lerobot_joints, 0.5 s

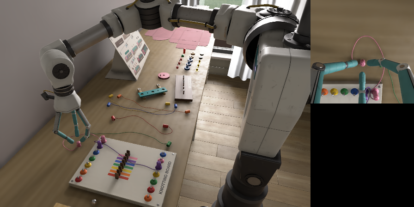R joints 95 13 -110 69 -81 73 -10, 594 33 43, 1 0 -100, -43 -90 0, 25, tips 0 -19 199, 16 9 199, -16 9 199. Torso joints 339. Base. Camera 114 502 645, 28 -76 -59, -93 -36 1
{"j1.pos": 95.3, "j2.pos": 13.2, "j3.pos": -109.7, "j4.pos": 69.1, "j5.pos": -81.2, "j6.pos": 73.1, "j7.pos": -10.3, "grip.pos": 14, "thumb_x.pos": 0.0, "thumb_y.pos": -18.9, "thumb_z.pos": 199.1, "index_x.pos": 16.3, "index_y.pos": 9.3, "index_z.pos": 199.3, "middle_x.pos": -16.2, "middle_y.pos": 9.1, "middle_z.pos": 199.4, "t1.pos": 339.2, "forward.pos": 0.0, "left.pos": 0.0, "turn_left.pos": 0.0}

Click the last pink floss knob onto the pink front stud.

{"j1.pos": 93.6, "j2.pos": 12.8, "j3.pos": -110.4, "j4.pos": 68.0, "j5.pos": -82.0, "j6.pos": 71.7, "j7.pos": -10.6, "grip.pos": 4, "thumb_x.pos": 0.0, "thumb_y.pos": -10.8, "thumb_z.pos": 196.7, "index_x.pos": 5.6, "index_y.pos": 3.3, "index_z.pos": 196.0, "middle_x.pos": -5.5, "middle_y.pos": 3.1, "middle_z.pos": 196.2, "t1.pos": 339.2, "forward.pos": 0.0, "left.pos": 0.0, "turn_left.pos": 0.0}
